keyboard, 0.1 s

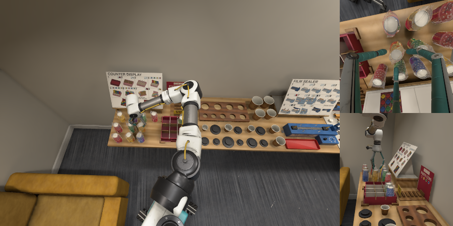R -229 1089 543, 0 100 0, -75 0 66, 61, tips 0 -37 199, 32 19 199, -32 18 199. Base. Head -59 60. Camera 1213, 0 86 50, 100 0 0

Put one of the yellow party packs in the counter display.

> f9
